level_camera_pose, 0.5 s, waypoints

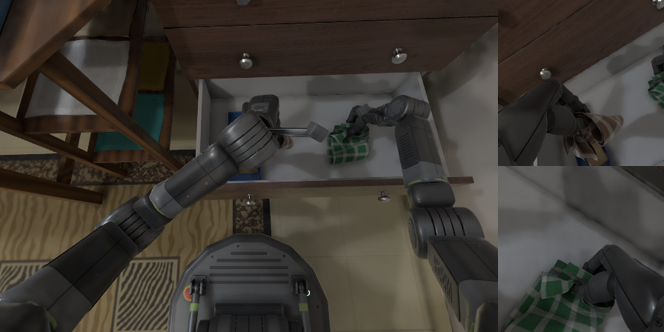R 331 713 331, -20 94 -29, -6 28 96, 0, tips 15 35 126, 22 49 125, 3 49 127, -12 47 121, -27 48 109. L 49 489 242, 20 98 5, -3 6 -100, 0, tips 16 -37 126, 23 -51 126, 4 -51 127, -13 -47 122, -28 -49 109. Base. Head 0 49. Camera 1049, -2 96 28, 100 2 0
R583678333480594471494528596000t500500500i500500500m500500500r500500500l500500500 L512622310520598505497506400000t500500500i500500500m500500500r500500500l500500500 B500500500 E500500

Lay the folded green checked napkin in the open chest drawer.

R582678337480594472494527596000t502520493i499490496m501493496 Lt500481493i498511496m500507497
